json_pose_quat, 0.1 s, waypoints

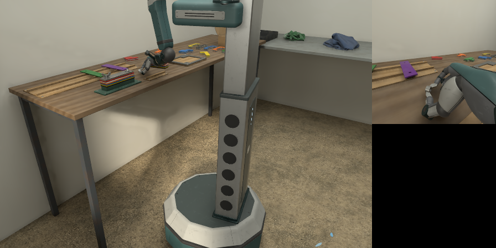R 502 -174 868, 67 18 -72, 44 -88 18, 24, tips 17 19 108, 17 71 108, 6 44 64. Base. Camera -331 1193 1325, 34 -83 -45, -93 -38 -1
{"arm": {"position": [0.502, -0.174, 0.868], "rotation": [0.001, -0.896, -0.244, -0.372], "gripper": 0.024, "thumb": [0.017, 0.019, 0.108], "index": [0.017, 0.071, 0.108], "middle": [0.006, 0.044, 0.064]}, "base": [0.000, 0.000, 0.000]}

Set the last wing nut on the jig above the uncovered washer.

{"arm": {"position": [0.502, -0.174, 0.880], "rotation": [0.027, -0.916, -0.265, -0.299], "gripper": 0.009, "thumb": [0.016, 0.022, 0.106], "index": [0.018, 0.065, 0.107], "middle": [0.006, 0.045, 0.064]}}
